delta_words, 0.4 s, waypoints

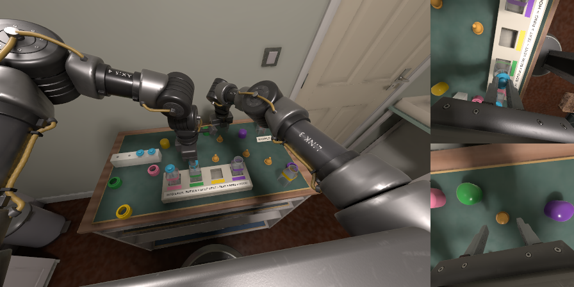R 28 557 589, -3 100 10, 96 0 29, 61. L -87 460 324, 0 100 0, 13 0 -99, 18. Base. Camera 638, 0 75 67, 100 0 0

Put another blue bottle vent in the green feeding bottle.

R down 12 close 33 L down 8 away 2 tipaway 0 close 5 B500500501
